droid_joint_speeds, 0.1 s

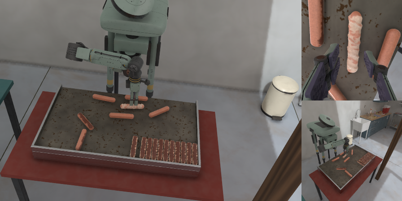R joints 68 113 -57 137 130 -93 155, 480 56 72, 0 0 -100, -98 -21 0, 43. Torso joints 568. Base. Camera 1789 153 1284, -74 0 -68, -8 99 9

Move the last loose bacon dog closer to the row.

[0.04, -0.01, 0.02, 0.02, 0.00, 0.02, 0.05, 0.64, 0.000, 0.000, 0.000, 0.00]
